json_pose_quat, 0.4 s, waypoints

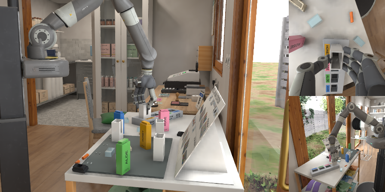R 585 -17 113, -2 6 -100, -39 92 6, 29, tips 0 -27 175, 30 26 178, 0 25 178, -30 25 178. Base. Camera -69 -1455 438, 41 90 -17, 91 -41 1
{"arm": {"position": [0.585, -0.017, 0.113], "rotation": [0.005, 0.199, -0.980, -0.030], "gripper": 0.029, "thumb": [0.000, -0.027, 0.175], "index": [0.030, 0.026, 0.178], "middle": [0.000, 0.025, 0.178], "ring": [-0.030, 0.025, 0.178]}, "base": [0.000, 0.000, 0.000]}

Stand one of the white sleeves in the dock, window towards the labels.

{"arm": {"position": [0.585, -0.015, 0.103], "rotation": [0.003, 0.199, -0.980, -0.026], "gripper": 0.014, "thumb": [0.000, -0.007, 0.168], "index": [0.030, 0.013, 0.174], "middle": [0.000, 0.013, 0.174], "ring": [-0.030, 0.013, 0.174]}, "base": [0.000, 0.000, 0.001]}
